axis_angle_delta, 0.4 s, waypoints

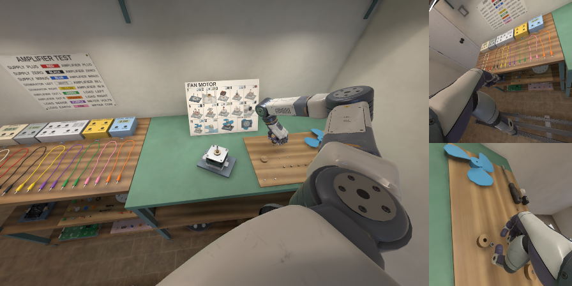R 358 -642 35, 0 0 -100, -93 -36 0, 9, tips 17 30 106, 18 64 107, 6 44 74, -10 41 66, -22 39 60. L 381 400 386, 0 0 -100, -100 0 0, 96, tips 15 12 123, 21 -106 124, 4 -106 125, -13 -107 122, -28 -104 102. Base. Camera 115 -47 611, 55 -40 -73, -59 -81 0

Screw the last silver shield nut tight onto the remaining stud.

right position: 0.3 -0.1 -3.2; rotation: 0.00 0.00 -1.00 7.6; gripper: 0.9; thumb: 0.0 0.0 0.0; index: 0.0 0.0 0.0; middle: 0.0 0.0 0.0; ring: 0.0 0.0 0.0; little: 0.0 0.0 0.0
left position: 0.0 0.0 0.0
base: 0.0 0.0 0.0
